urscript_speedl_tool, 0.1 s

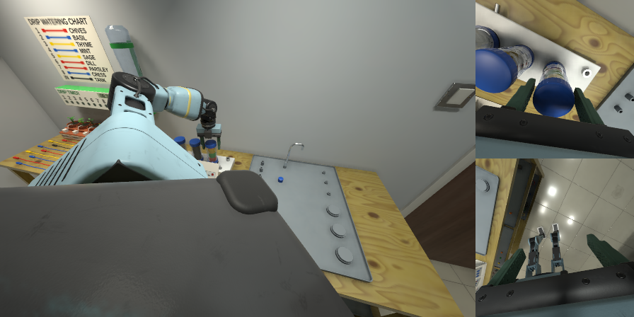R 293 261 -139, 0 100 0, 41 0 -91, 110. L -136 472 672, 0 100 0, 100 0 -2, 68. Base. Head 66 39. Camera 608, 0 63 77, 100 0 0

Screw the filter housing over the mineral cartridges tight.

speedl(in_tool([0.000, 0.000, 0.000, 0.00, 0.00, 0.00]), a=5) # right
rq_move(0) # right
speedl(in_tool([0.000, 0.000, 0.000, -0.01, -0.01, -1.96]), a=5) # left
rq_move(98) # left
set_base([0.000, 0.000, 0.00])
set_head([0.00, 0.00])
